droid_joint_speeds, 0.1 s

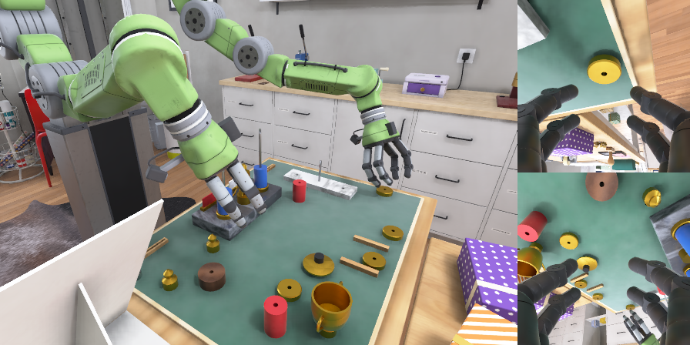R joints 6 -9 53 66 64 -120 -107, 556 -153 159, 24 36 -90, -84 54 0, 53, tips 19 -35 147, 18 35 147, -18 34 146, -18 -35 147. L joints 15 27 20 38 42 -72 -116, 711 276 62, 48 -22 -85, 41 91 0, 55, tips 18 36 147, 18 -35 147, -18 -35 146, -18 35 146. Torso joints 828. Base. Camera 820 -488 424, -51 74 -45, 83 56 -1

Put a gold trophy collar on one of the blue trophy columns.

[0.00, -0.01, 0.01, 0.01, 0.00, 0.00, 0.00, 0.57, 0.000, 0.000, 0.000, 0.000, 0.000, 0.000, 0.000, 0.000, 0.000, 0.000, 0.000, 0.000, -0.01, 0.01, -0.04, -0.02, -0.04, 0.08, 0.01, 0.56, 0.000, 0.000, 0.000, 0.000, 0.000, 0.000, 0.000, 0.000, 0.000, 0.000, 0.000, 0.000, 0.000, 0.000, 0.000, 0.00]
